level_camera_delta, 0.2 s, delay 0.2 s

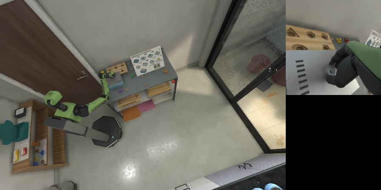R -626 1429 958, 8 100 0, 45 -3 89, 25, tips 15 27 124, 24 67 125, 6 67 125, -10 43 56. Base. Camera 2447, -14 90 42, 99 16 0

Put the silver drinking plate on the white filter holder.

R484513501500495501485t503529488i498484495m500487495r500500500 B500500500
